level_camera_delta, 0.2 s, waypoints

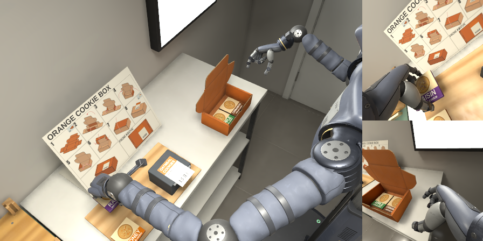R 326 988 1101, -34 76 -55, -85 0 52, 47, tips 15 4 124, 15 89 125, 6 44 74, -10 40 66, -21 39 60. L -250 988 492, 0 100 -1, 79 0 -62, 55, tips 15 1 125, 15 -94 126, 6 -45 63, -10 -43 56, -22 -42 50. Base. Camera 1962, -1 78 63, 100 2 0

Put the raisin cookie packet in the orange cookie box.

R500500500500500500499t500500500i500500500m500500499r500500500l500500500 L547496531500500499485t500494500i499507501m500500500r500500500l501501500 B500500500
